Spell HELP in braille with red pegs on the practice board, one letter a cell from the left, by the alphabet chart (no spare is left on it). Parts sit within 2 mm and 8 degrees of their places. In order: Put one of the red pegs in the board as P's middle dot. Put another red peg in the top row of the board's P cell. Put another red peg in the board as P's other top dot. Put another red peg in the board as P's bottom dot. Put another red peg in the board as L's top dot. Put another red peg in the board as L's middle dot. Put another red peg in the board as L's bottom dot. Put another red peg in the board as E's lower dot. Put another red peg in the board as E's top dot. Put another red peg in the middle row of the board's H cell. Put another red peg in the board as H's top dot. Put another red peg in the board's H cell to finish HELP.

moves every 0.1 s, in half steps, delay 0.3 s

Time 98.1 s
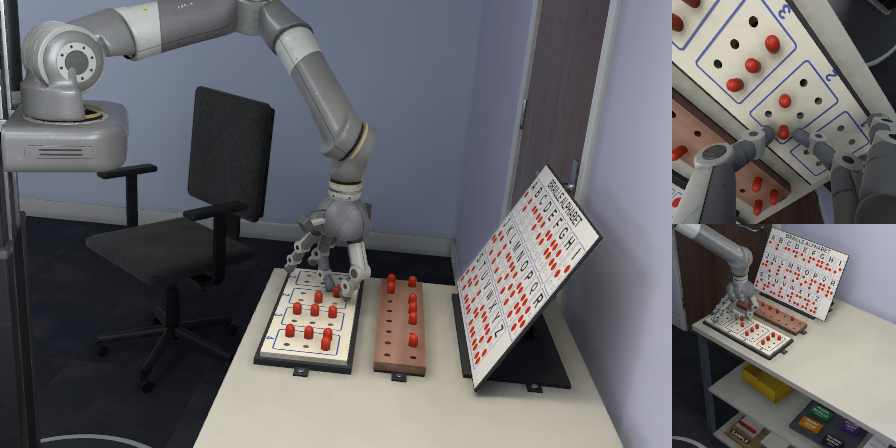C519 R511643572500600500436500577024t500475676i530617664m500522678r470617664e459521638

R506466501i500503497r500505496
R518472505i500504497r500505496
R535482511r500502498
R556490517i500503497
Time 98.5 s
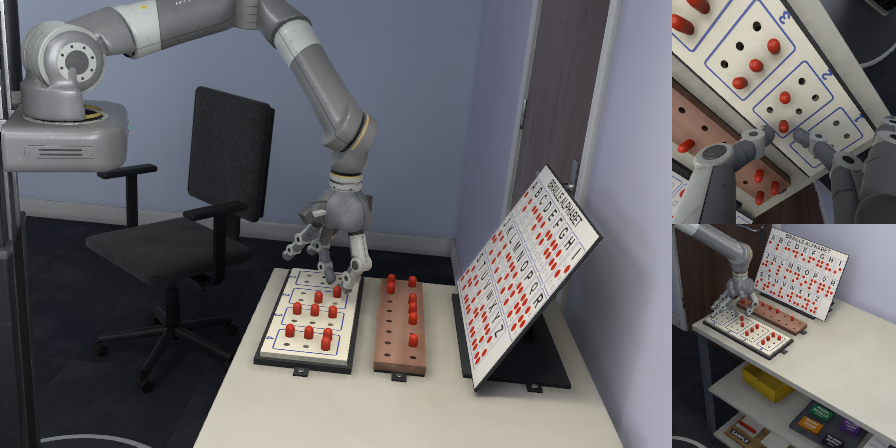C519 R511637572500600500436500577024t500475676i530621660m500522678r470623659e458517638

R574498522r500501499
R579502525r500503497
R577502526r500503497
R555508519
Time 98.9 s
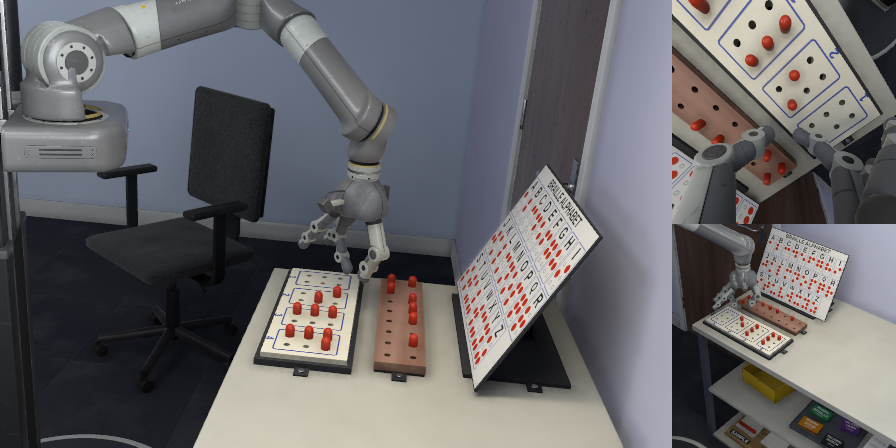C519 R523634575500600500436500577024t500475676i530625657m500522678r470623659e460520637

R537516512
R520526506
R506532501
R500526500
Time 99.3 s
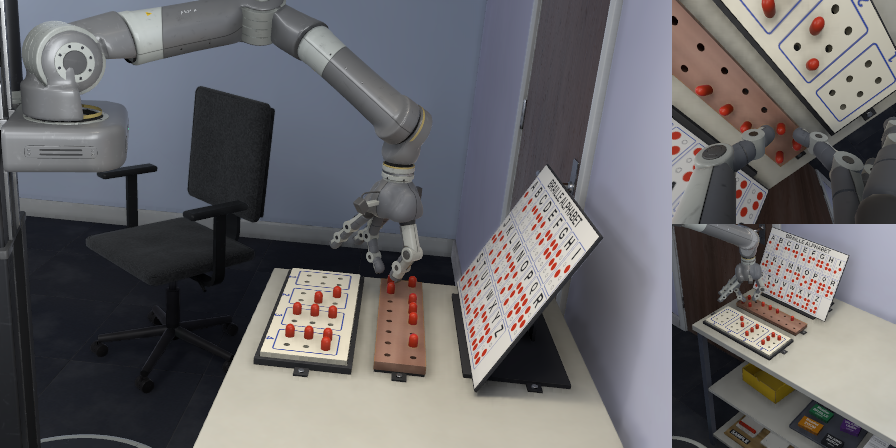C519 R536636580499600500436500577024t500475676i530625657m500522678r470622659e464527634

R499516502
hold
R500502500
hold
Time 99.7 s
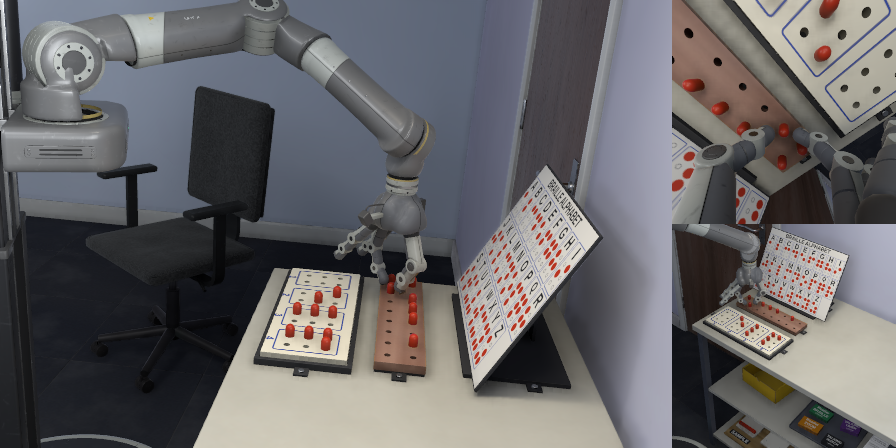C519 R537642580500600500436500577024t500475676i530625657m500522678r470622659e465531633

hold
Rt500505500m500494500r500502498
R500502500
Rt500505500m500494500
R500502500t500505500m500494500r500503497
Rt500505500m500494500
